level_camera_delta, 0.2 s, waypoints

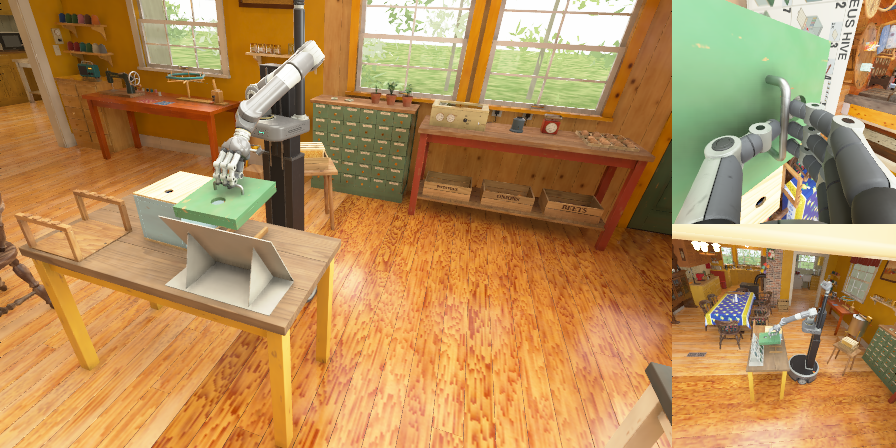R -385 540 1252, -21 77 -60, -25 -64 -73, 6, tips 0 -16 176, 30 13 179, 0 13 178, -30 13 179. Base. Camera 844, 2 49 87, 100 -4 0

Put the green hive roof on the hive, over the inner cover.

R402445536500500500494t500524488i500486494m500487495r500486494 B500500500
